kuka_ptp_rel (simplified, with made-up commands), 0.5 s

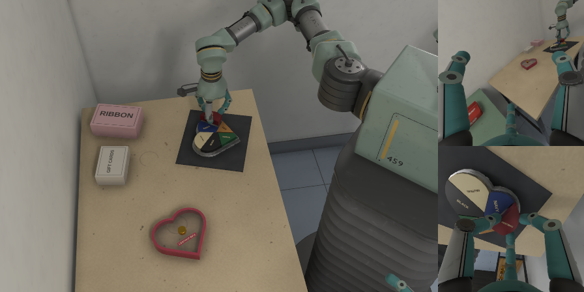R joints 94 138 -108 119 -128 93 -71, 42 -592 55, 2 0 -100, -90 -44 -1, 35, tips 0 -28 146, 21 12 146, -22 11 146. L joints 31 29 -10 114 -96 84 -147, 443 69 285, 6 -100 -7, -99 -7 12, 142, tips 0 82 147, 71 -41 147, -71 -41 147. Torso joints 357. Base. Camera 842 38 1139, -50 -38 -77, -59 81 -1

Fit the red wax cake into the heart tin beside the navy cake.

R: PTP_REL {A1 1.04, A2 0.22, A3 -2.00, A4 -0.10, A5 -0.61, A6 -1.48, A7 1.02}
R: GRIP(20.1)
R: SET_thumb({thumb_x 0.0, thumb_y -6.3, thumb_z 2.2})
R: SET_index({index_x 2.5, index_y 3.5, index_z 1.5})
R: SET_middle({middle_x -3.5, middle_y 6.4, middle_z 2.2})
L: PTP_REL {A1 0.02, A2 -0.01, A3 -0.03, A4 -0.06, A5 -0.01, A6 0.01, A7 -0.03}
